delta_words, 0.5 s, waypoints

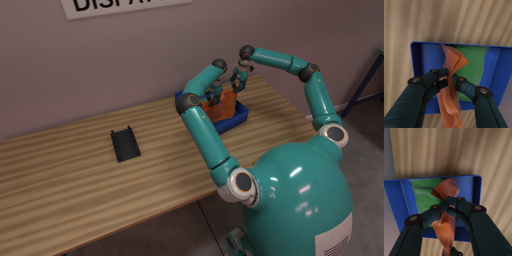R 247 781 1044, -7 99 13, 55 15 -82, 0, tips 0 -9 145, 12 4 146, -12 4 146. L 108 799 951, -8 99 12, -56 -14 81, 0, tips 0 11 145, 12 -7 147, -12 -5 147. Base. Camera 977, 1 72 69, 100 -1 0

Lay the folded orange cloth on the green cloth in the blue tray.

R left 2 down 13 away 4 tipaway 0t500507497i500494497m500494498 L left 3 down 13 away 2t500491497i500506497m500507497 B500500500
